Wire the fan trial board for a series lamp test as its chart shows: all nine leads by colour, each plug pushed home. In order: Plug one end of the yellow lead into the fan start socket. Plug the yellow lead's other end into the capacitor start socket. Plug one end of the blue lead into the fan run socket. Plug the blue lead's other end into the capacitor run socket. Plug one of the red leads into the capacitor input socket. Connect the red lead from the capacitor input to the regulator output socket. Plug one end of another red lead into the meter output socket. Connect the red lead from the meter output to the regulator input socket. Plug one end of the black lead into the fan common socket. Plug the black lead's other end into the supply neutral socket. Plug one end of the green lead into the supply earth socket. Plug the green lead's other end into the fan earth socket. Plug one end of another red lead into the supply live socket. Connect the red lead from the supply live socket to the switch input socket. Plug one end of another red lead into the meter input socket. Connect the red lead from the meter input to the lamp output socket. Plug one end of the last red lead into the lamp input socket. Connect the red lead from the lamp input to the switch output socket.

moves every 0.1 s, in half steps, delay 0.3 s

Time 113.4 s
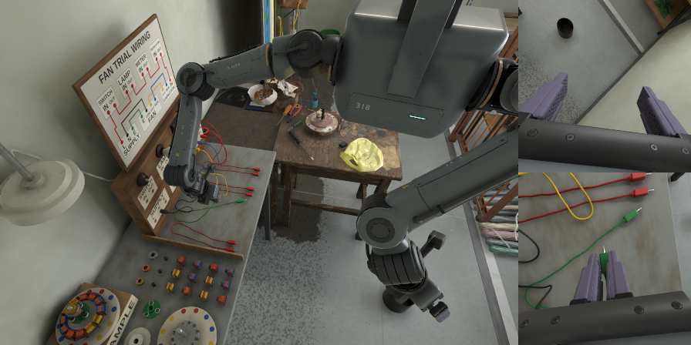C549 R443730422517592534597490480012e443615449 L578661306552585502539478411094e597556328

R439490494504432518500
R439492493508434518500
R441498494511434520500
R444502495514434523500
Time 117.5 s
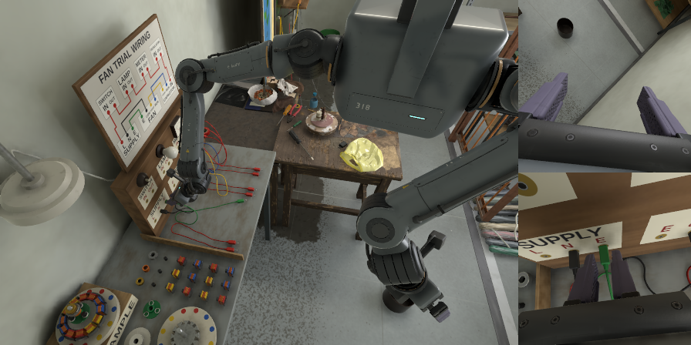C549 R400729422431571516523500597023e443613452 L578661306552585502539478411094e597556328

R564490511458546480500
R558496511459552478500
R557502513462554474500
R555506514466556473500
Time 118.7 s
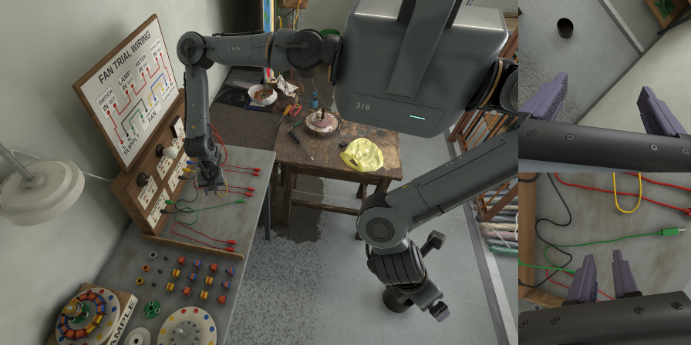C549 R440728428488598513598510514024e445601467 L578661306552585502539478411094e597556328

R539524504525560473500e494536449
R535524503529560474500
R530524503534556474500
R529526505538552475500
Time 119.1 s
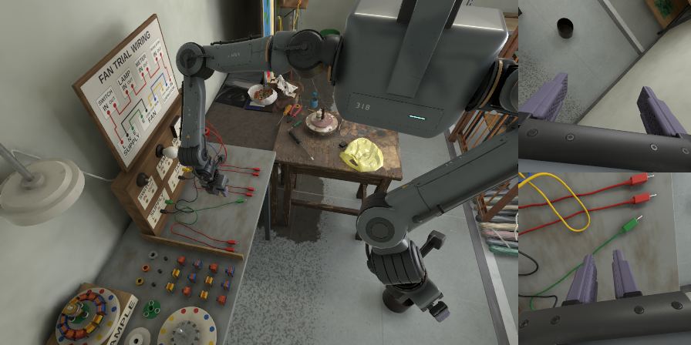C549 R450733431518596521594490466024e444606462 L578661306552585502539478411094e597556328

R523524501539546479500
R519522500538540481500
R515526501531528486500
R511526503521518493500
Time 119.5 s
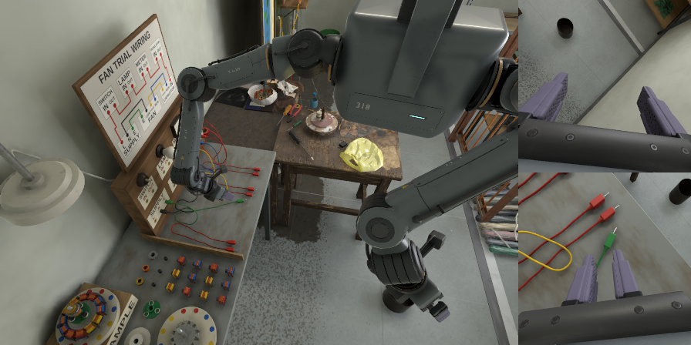C549 R457738431546583532569489428024e444617448 L578661306552585502539478411094e597556328

R506516500510508497500
R499506503504502499500
hold
R499500498
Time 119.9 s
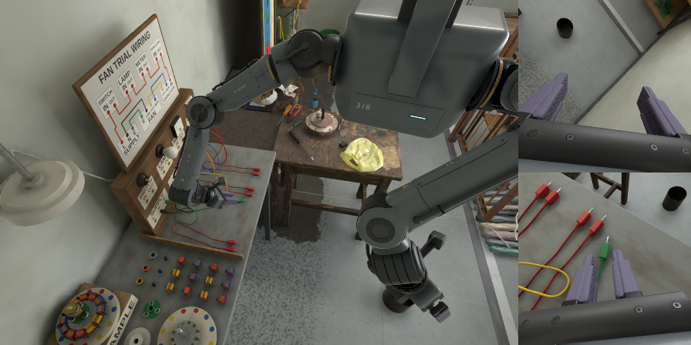C549 R460743431560571537553500415024e450631433 L578661306552585502539478411094e597556328

hold
hold
R514510510
R528520520
R528528522
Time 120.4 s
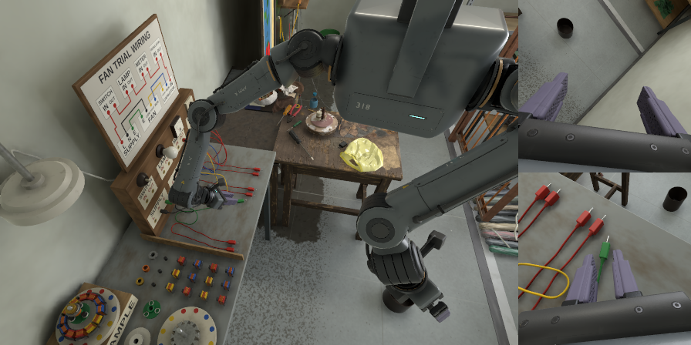C549 R460744431560571537553500415024e451633431 L578661306552585502539478411094e597556328

R521530514
R512526505
R505518503500500500476
hold
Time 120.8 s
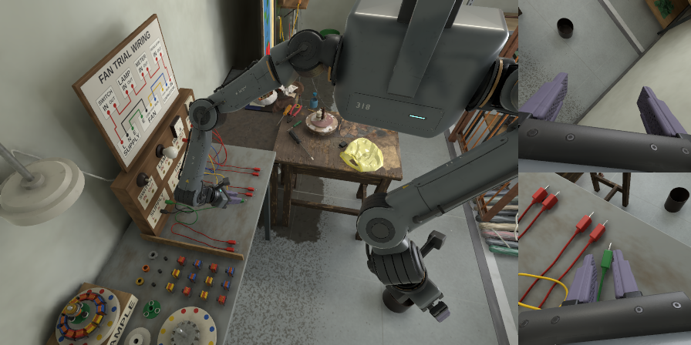C549 R464747435560571537553500415024e451634434 L578661306552585502539478411094e597556328

R500502500
hold
R500498500
R498480501498498501500
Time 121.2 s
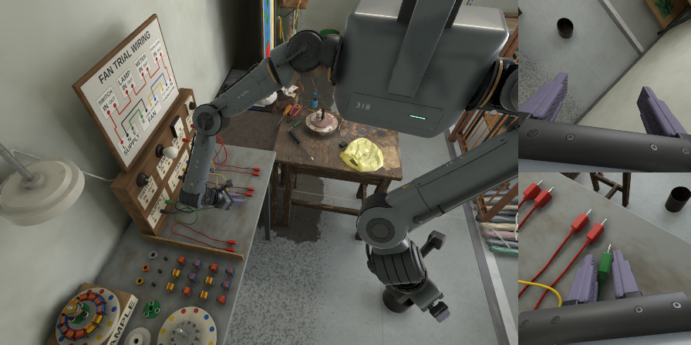C549 R466752435560570537553500415018e453638433 L578661306552585502539478411094e597556328

R494458500496494501500
R487448498488480502500e465440535
R484448497477462501500e467432536
R480452498471446501500
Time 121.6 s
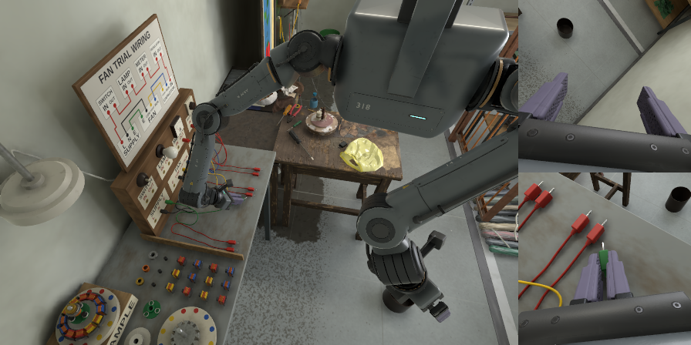C549 R466750435560571537553500415012e452636434 L578661306552585502539478411094e597556328

R477458501469438502500
R473462500470432504500
R468464500472430505500
R464466499477430507500
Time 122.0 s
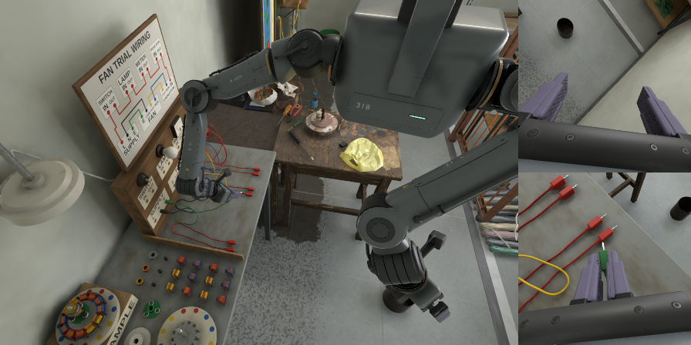C549 R462739435548578540574489433012e445622443 L578661306552585502539478411094e597556328

R460468500482430508500
R456472500486428509500
R452476501490426509500
R448478502497426509500
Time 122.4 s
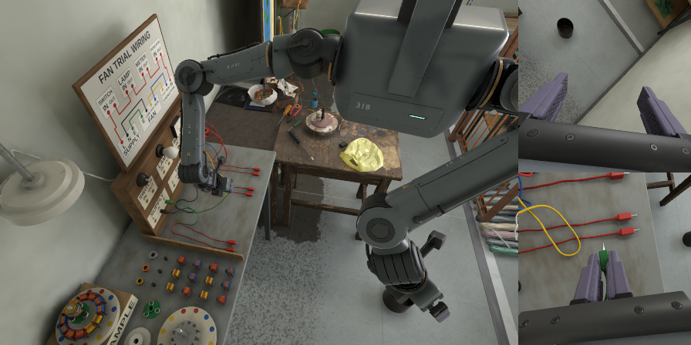C549 R455731435523588542597483483012e443612451 L578661306552585502539478411094e597556327

R442482504502428512500
R437486506509428514500
R435490506515428514500
R433498507521432514500
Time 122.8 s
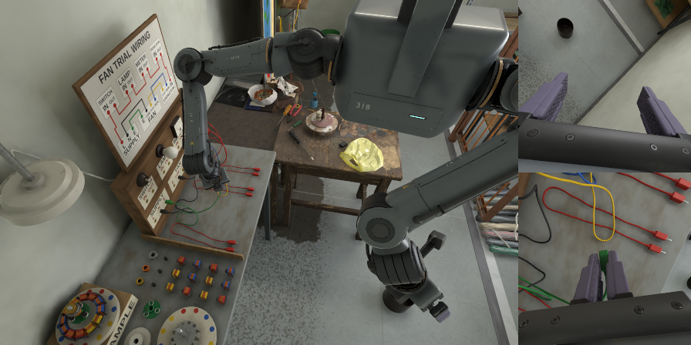C549 R445725435494592540592490538012e443607456 L578661306552585502539478411094e597556328

R431504508528436514500e498514475
R429512508538440513500
R429518508544446511500
R432526511544458507500
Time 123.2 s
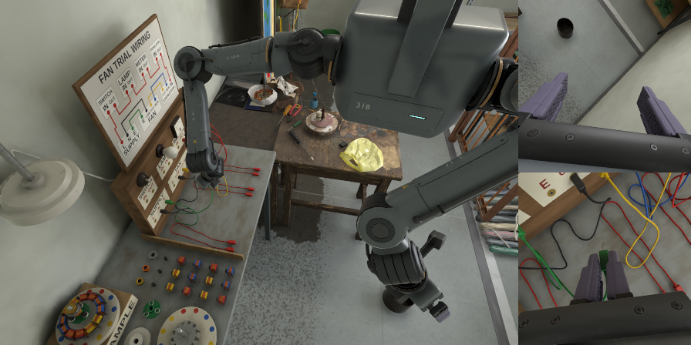C549 R430723436464585537560491579012e443607456 L578661306552585502539478411094e597556328

R437530512539470504500
R447530511524484503500
R459528509
R477518507
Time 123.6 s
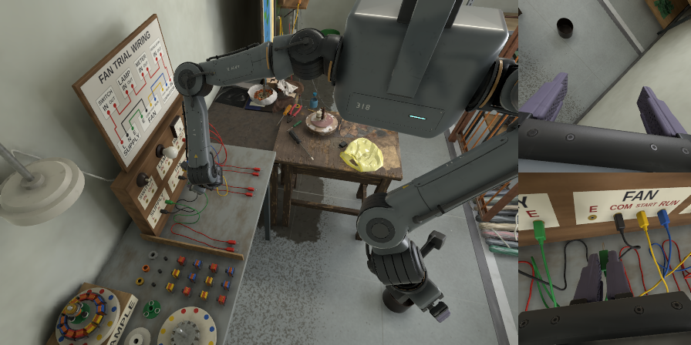C549 R415727438442570542527467591012e443614446 L578661306552585502539478411094e597556328

hold
hold
R500500500
R498500501
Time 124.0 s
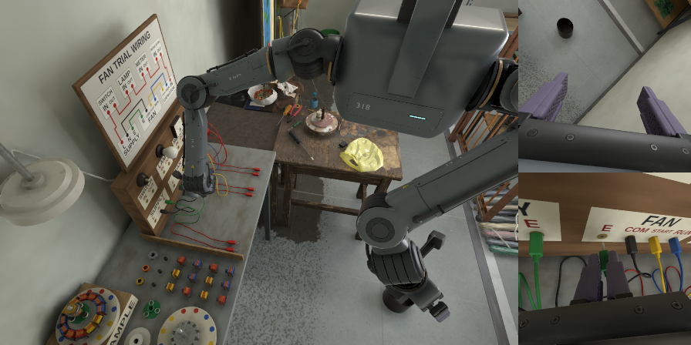C549 R406732440438564545521458588012e444619441 L578661306552585502539478411094e597556328

R496500501
R492500502
R489500504
R485500505
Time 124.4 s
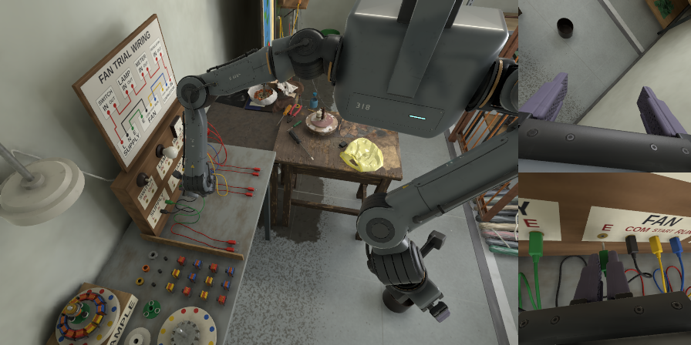C549 R406732440438564545521458588012e444619441 L578661306552585502539478411094e597556328

R480498504
R477498506
R472498505
R468496506
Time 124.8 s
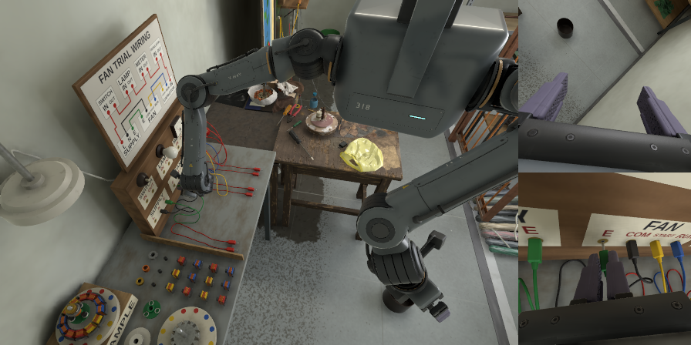C549 R403732441438564545521458588012e444619442 L578661306552585502539478411094e597556328

R472496505
hold
hold
R490498501
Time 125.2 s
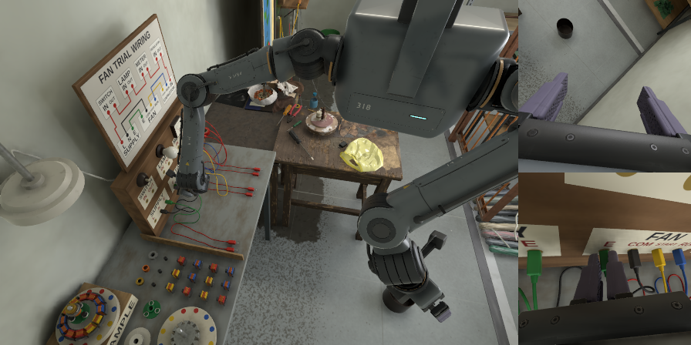C549 R400732442440565546521457588012e444618442 L578661306552585502539478411094e597556328

R498498501499498504514
R500500500499498504509
hold
R497500499501500502500
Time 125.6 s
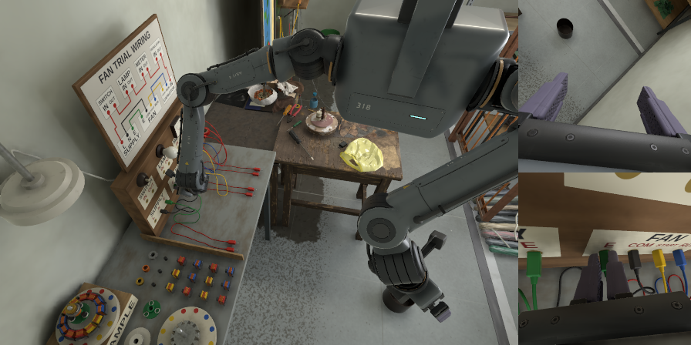C549 R400732442439565546521458588012e444618443 L578661306552585502539478411094e597556328

hold
hold
hold
hold
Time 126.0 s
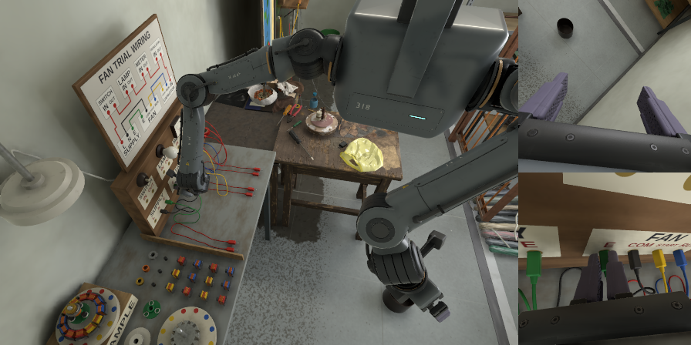C549 R400732442438564545521458588012e444618442 L578661306552585502539478411094e597556328

R504498499500500500496
R516488491
R529476478499500498500
R540470462499496492500e493478498
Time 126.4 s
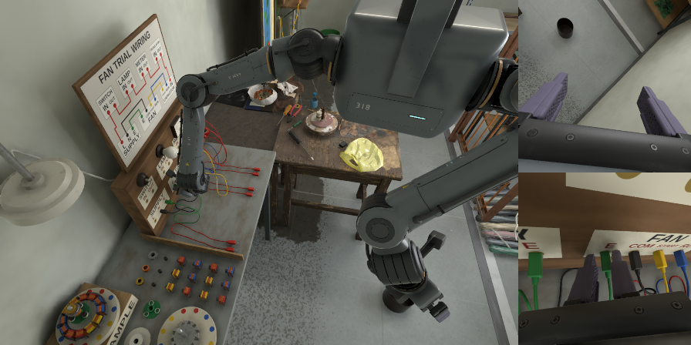C549 R400732442438564545521458588017e444618442 L578661306552585502539478411094e597556328

R547468451498490482500
R544476448495478464500
R538484450492464448500
R535488451488454445500
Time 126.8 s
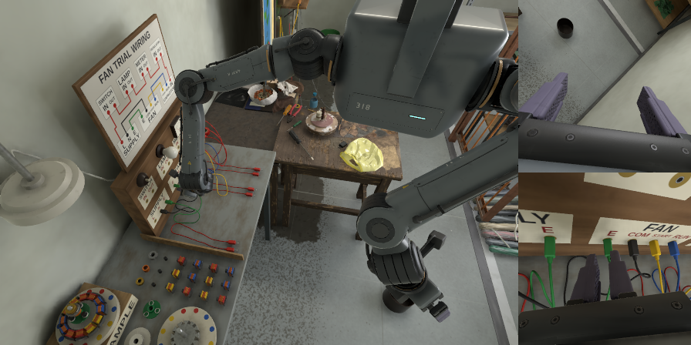C549 R407727435440568543517458589017e443616442 L578661306552585502539478411094e597556328

R534494449483448449500
R535500447481442454500
R536502448481438460500
R535504447478436465500
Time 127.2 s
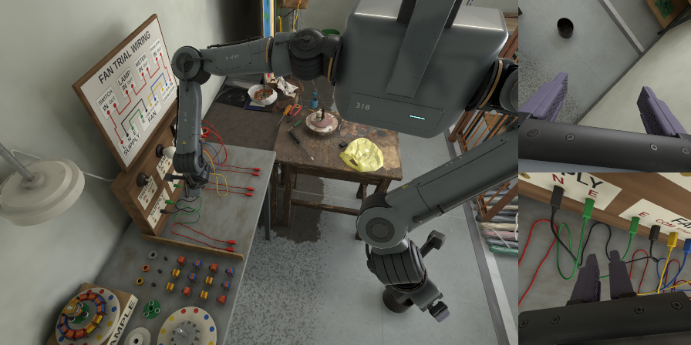C549 R416723424459588524477465591017e442605454 L578661306552585502539478411094e597556328

R535506447477434469500
R536510448477432474500
R536512448476432478500
R536514448475430483500
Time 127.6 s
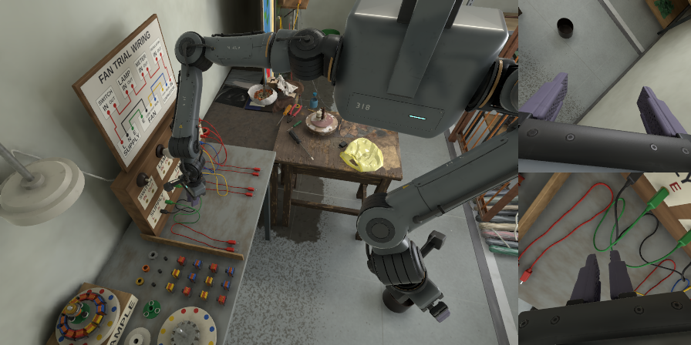C549 R424724413482598496431490572017e444600465 L578661306552585502539478411094e597556328

R536514450476430485500
R535516453477430487500
R535518453475430489500
R536518457476432491500e493520454
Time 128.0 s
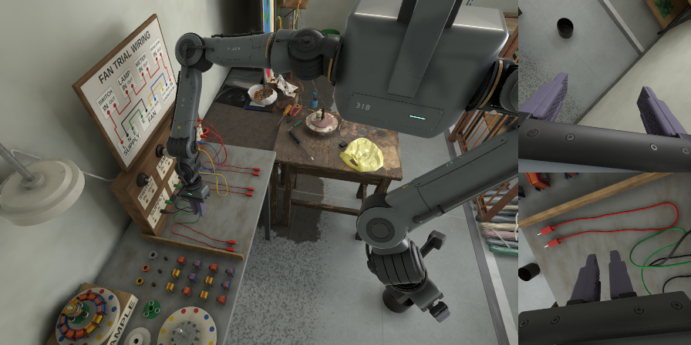C549 R432727402505597476404511527017e444601465 L578661306552585502539478411094e597556328

R535518459474432492500e492524444
R531518460472430492500
R531518467472432492500
R530518469472434490500
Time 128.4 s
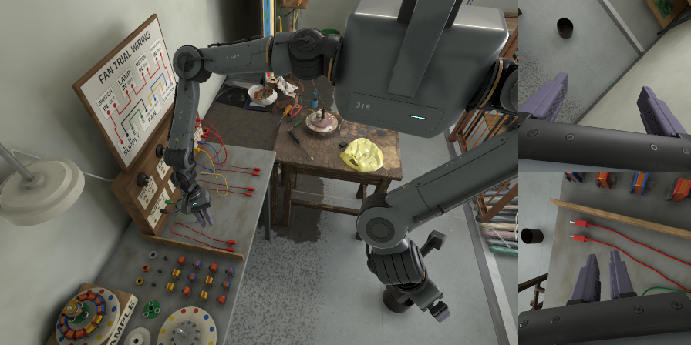C549 R440730392528591468406519473017e442605456 L578661306552585502539478411094e597556328

R527520472471434488500
R524520476472438490500
R521520481474446490500
R518522486479460492500
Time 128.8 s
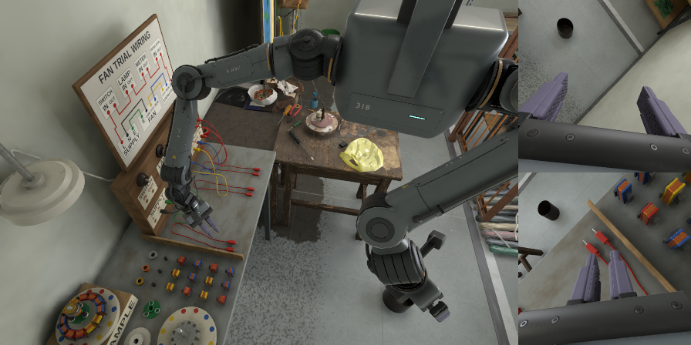C549 R446734384551581470434514426017e442612443 L578661306552585502539478411094e597556328

R513522487486474494500
R507516496492488496500
hold
hold
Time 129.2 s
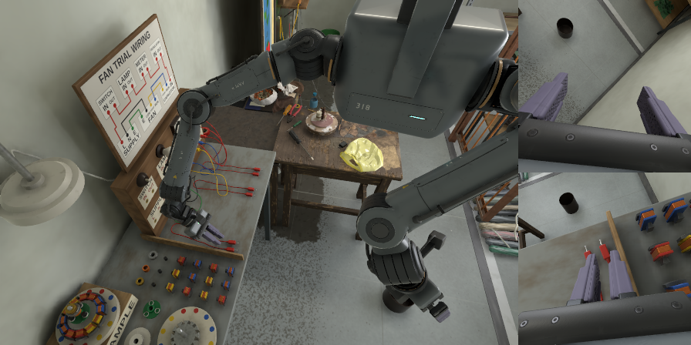C549 R451739380566572477466501406017e446621428 L578661306552585502539478411094e597556328

hold
hold
hold
R502502499
R504506499500502500500
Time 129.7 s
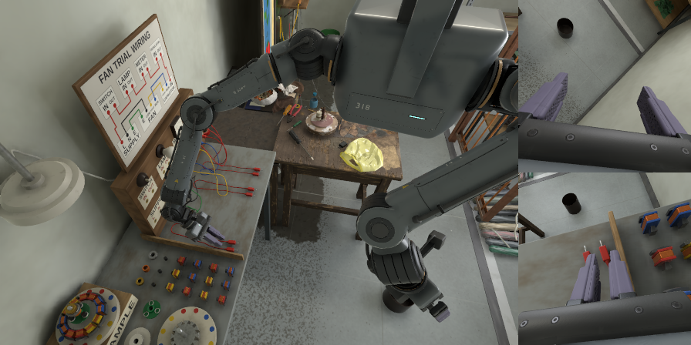C549 R451740380567571478469500405017e448625425 L578661306552585502539478411094e597556328

R506508498
R506510498500504500500
R506510498
R506510500500504500500
R507508496
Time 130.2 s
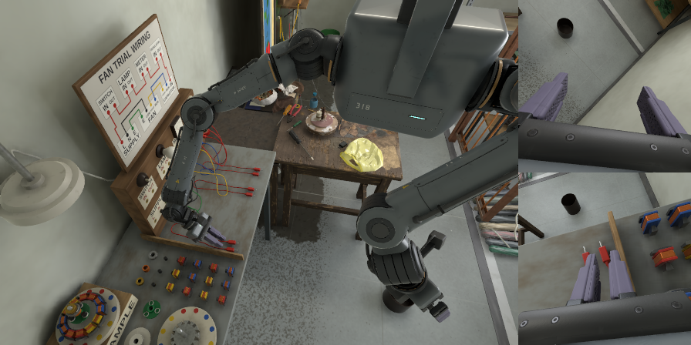C549 R452741380567571477468500405017e448625425 L578661306552585502539478411094e597556328

R508508498500502500500
R506508498501502502500
R506510500501504502500
R506510500500504500500
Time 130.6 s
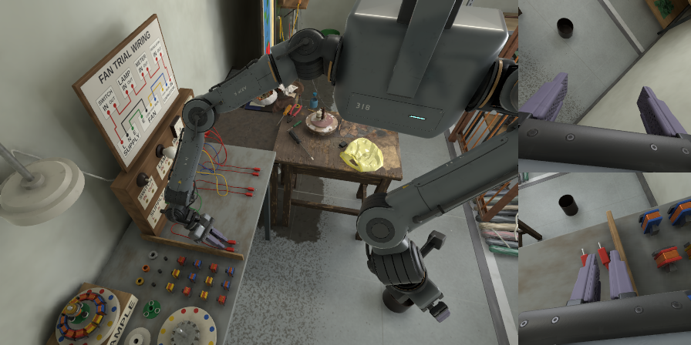C549 R453743379566571475465500406017e449627426 L578661306552585502539478411094e597556328

R508510499
R507508496500502500500
R505508496
R504510499
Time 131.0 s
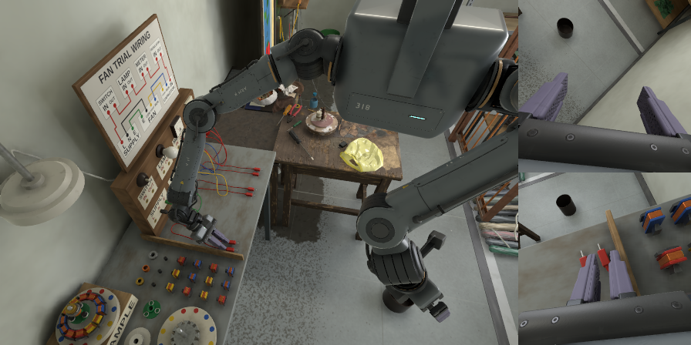C549 R455746379565571474463500407017e449628427 L578661306552585502539478411094e597556328

R506510498
R506510498
R506510498
R506510498
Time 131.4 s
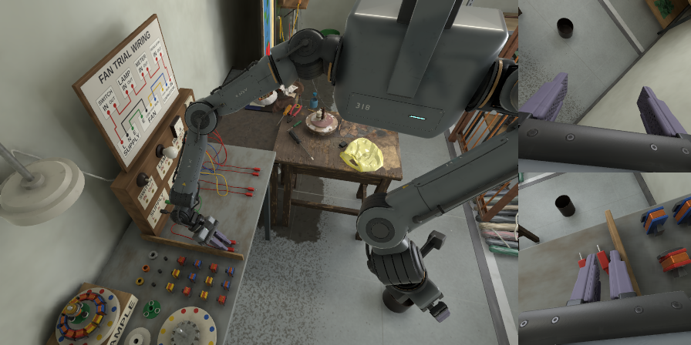C549 R456748378565571473462500407017e450630426 L578661306552585502539478411094e597556328

R503510497
R502510499
R502510499
hold
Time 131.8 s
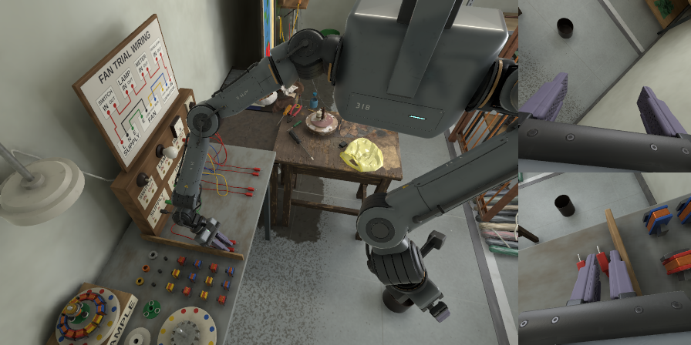C549 R457750378565571473462500407017e451632425 L578661306552585502539478411094e597556328

hold
hold
hold
R499500498500500500483
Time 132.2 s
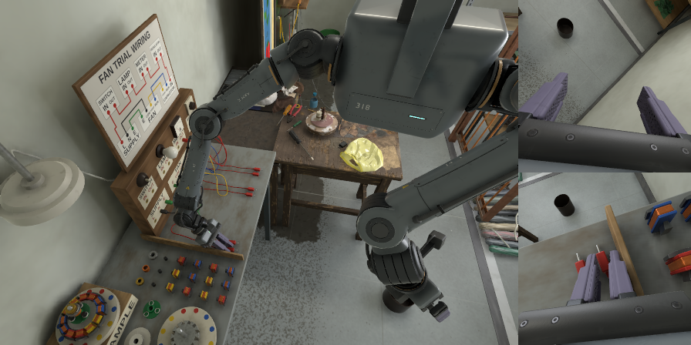C549 R458752378565571473462500407017e452634425 L578661306552585502539478411094e597556328

hold
hold
hold
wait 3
R498486501
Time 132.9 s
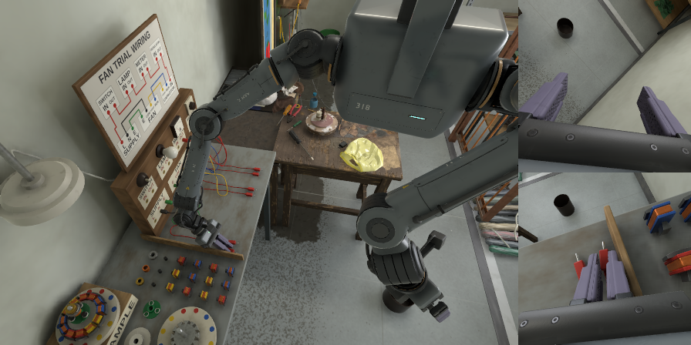C549 R458752378565571473462500407012e452634425 L578661306552585502539478411094e597556328

R497466503
R487450506507512502500
R482444510518530503500
R478448511527546504500
R477456512532556507500
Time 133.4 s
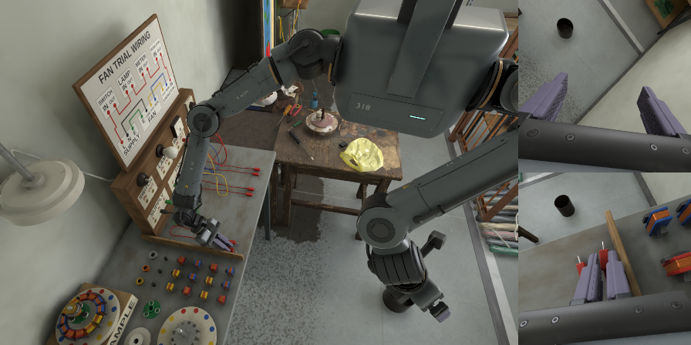C549 R457748378565571473462500407012e450630426 L578661306552585502539478411094e597556328

R474462511532562507500
R470464510530564507500
R464466514529564505500
R462470512527564506500
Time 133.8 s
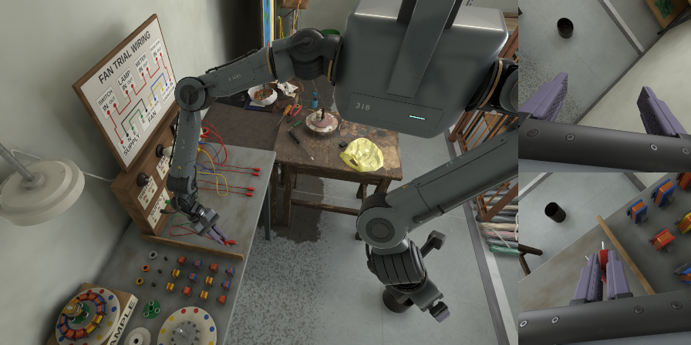C549 R453737380552579468435513426012e443616439 L578661306552585502539478411094e597556328

R458474514525566507500
R456476514525566507500
R452478514524568509500
R450480514520568510500
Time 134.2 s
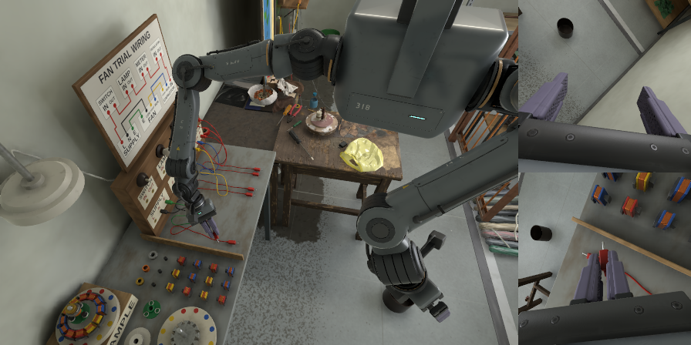C549 R445730383532588466407521469012e442608451 L578661306552585502539478411094e597556328

R447486517519568513500
R446490515518568515500
R445492513516566516500
R444496516512566519500
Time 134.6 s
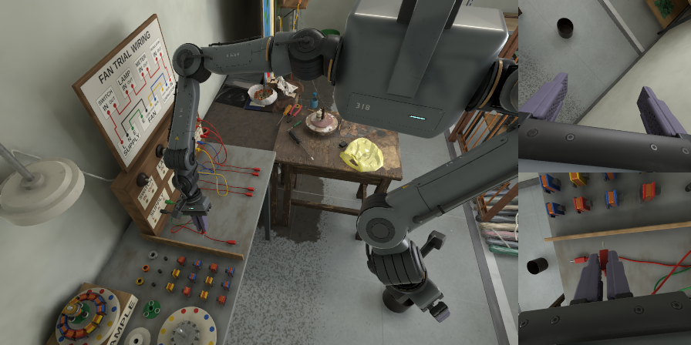C549 R435725386509595471404516523012e442604457 L578661306552585502539478411094e597556328

R445500518510568524500e496508470
R446504515509566527500
R445506513505564530500
R449510517503564535500
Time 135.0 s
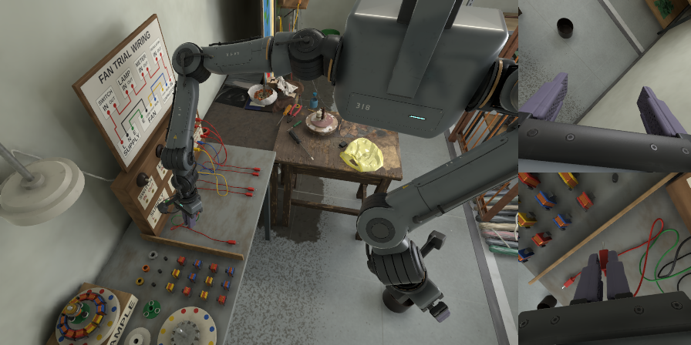C549 R422723390485598484427500568012e442604456 L578661306552585502539478411094e597556328

R452514515500562538500
R454516513497558541500
R456520512495552542500
R460522513492544540500
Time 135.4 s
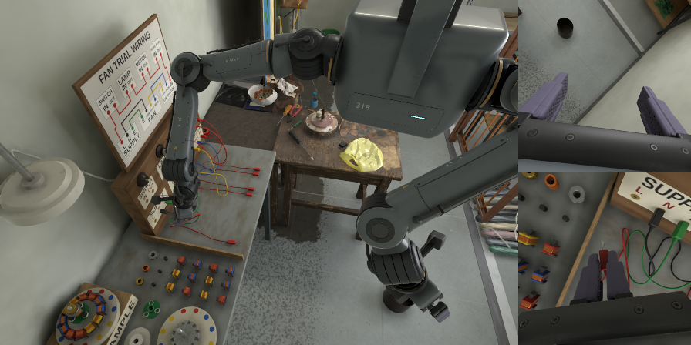C549 R411724393460592501471486594012e442608447 L578661306552585502539478411094e597556328

R464526512493532532500
R466528511496518520500e513530462
R477520507
R490506501499502503500
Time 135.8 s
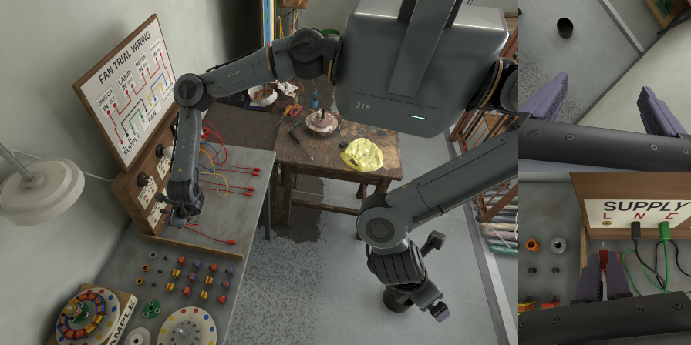C549 R401728396438576518514488598012e444618435 L578661306552585502539478411094e597556328

hold
hold
R499502503
R496500506
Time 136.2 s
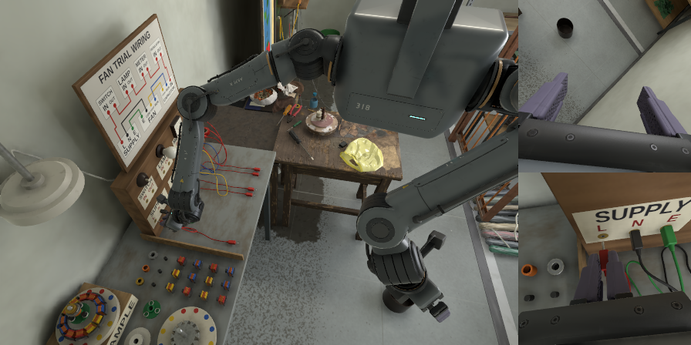C549 R396732398433571522523492597012e446622430 L578661306552585502539478411094e597556328

R489500506
R484500503
R480500504
R478498505
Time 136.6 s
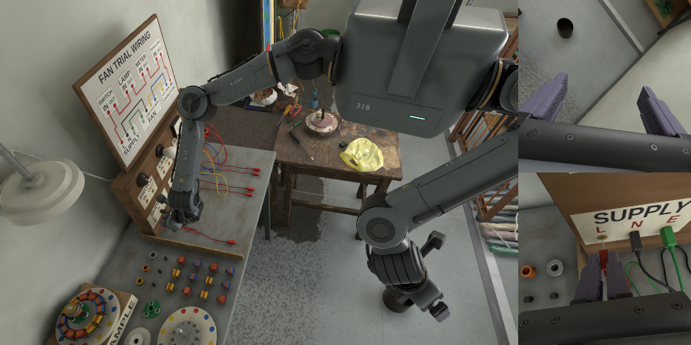C549 R395732398433571522523492597012e446622430 L578661306552585502539478411094e597556328

R473496507
R469496508
R473496507
R480496504
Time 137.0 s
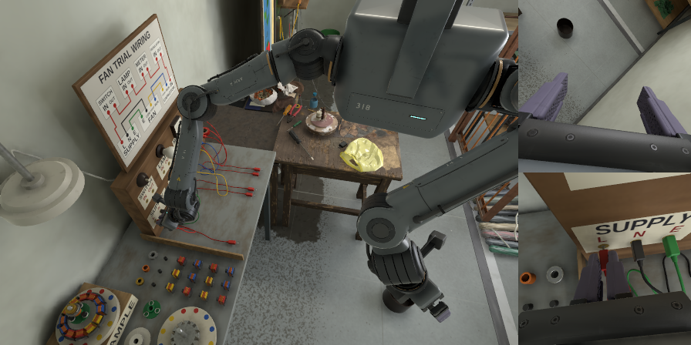C549 R391732399433571522523491597012e446622431 L578661306552585502539478411094e597556328

hold
hold
R490498503
R498500501501500504514
R500500500501500504509
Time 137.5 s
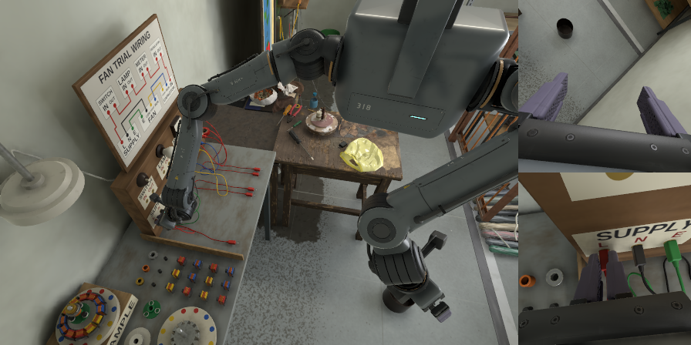C549 R390732399434572522523491597012e446622431 L578661306552585502539478411094e597556328

R500500500
hold
hold
hold
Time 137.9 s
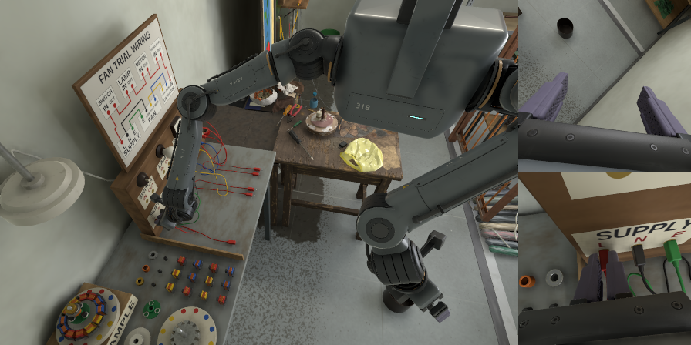C549 R390732399433571522523491597014e446622431 L578661306552585502539478411094e597556328

R504498499500500500503
R517488494
R530476490499498498500
R546470485503492491500
R554470485506484481500
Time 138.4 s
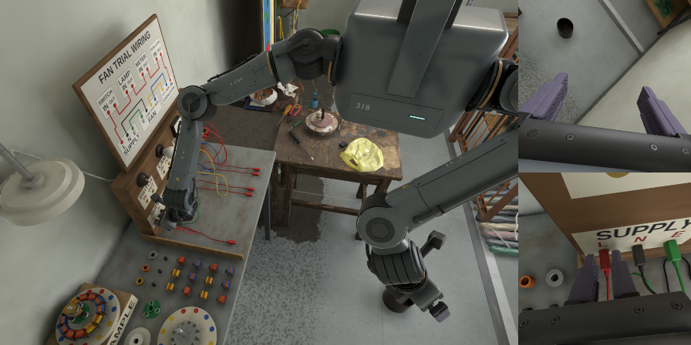C549 R390732399433571522523491597021e446622431 L578661306552585502539478411094e597556328

R553476483511468469500
R546484487514454458500
R542492488510448455500
R543496490507444456500
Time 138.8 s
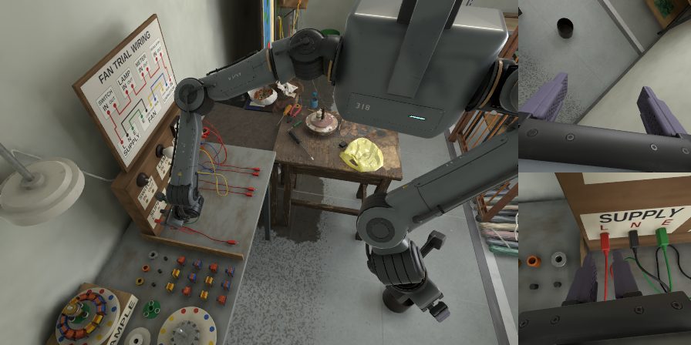C549 R400726396437575519516488598024e444617435 L578661306552585502539478411094e597556328

R545500490503440459500
R545502490500438462500
R548506491498434467500
R548508491495434470500
